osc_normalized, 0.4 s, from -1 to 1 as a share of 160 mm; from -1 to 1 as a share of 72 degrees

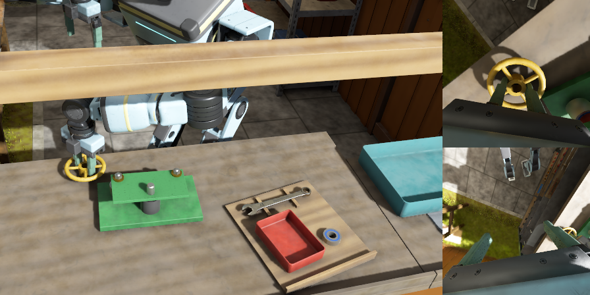R 348 -112 1124, 0 0 -100, 0 100 0, 110. L 557 121 898, 1 -1 -100, -12 99 -1, 36. Base. Camera 1189 995 1848, -64 -44 -63, -62 78 10

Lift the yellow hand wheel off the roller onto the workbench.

[0.000, 0.000, 0.000, 0.000, 0.000, 0.000, -1.00, 0.003, 0.001, -0.022, 0.000, 0.000, 0.000, 0.99, 0.000, 0.000, 0.000]
